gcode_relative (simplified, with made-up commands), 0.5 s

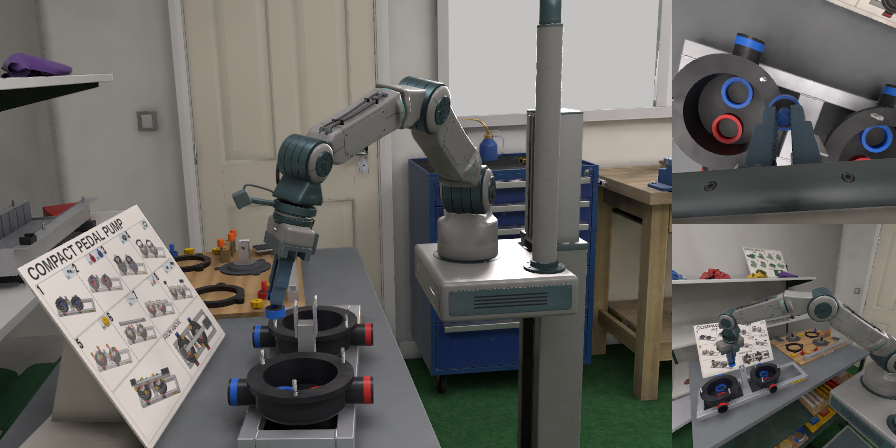R 504 549 1042, 27 8 -96, 29 -96 0, 11. Base. Camera 452 1627 1399, -5 -97 -22, -100 6 -4

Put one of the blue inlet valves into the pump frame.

G91 G1 X-13.3 Y59.8 Z-52.1 A-0.1 B-0.2 C2.0 S0.0
